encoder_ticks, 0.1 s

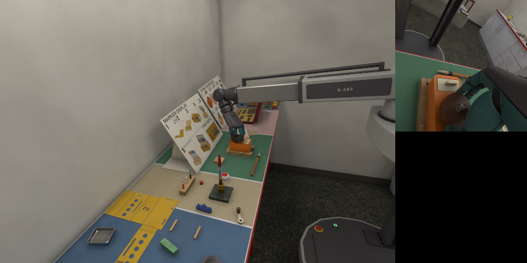R joints 12 82 247 17 -112 -149, 669 -93 887, 4 -4 -100, -76 65 -5, 49, tips 15 14 122, 24 78 123, 6 78 123, -9 30 73, -17 31 64. Torso joints 691. Base. Camera 506 902 1413, 32 -84 -43, -95 -31 -9
2182,2984,247,2240,776,353,49,15,14,122,24,78,123,6,78,123,-9,30,73,-17,31,64,691,0,0,2048

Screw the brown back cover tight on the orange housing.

2182,2984,247,2240,776,353,34,16,33,118,22,66,122,6,68,121,-9,29,69,-16,30,60,691,0,0,2048
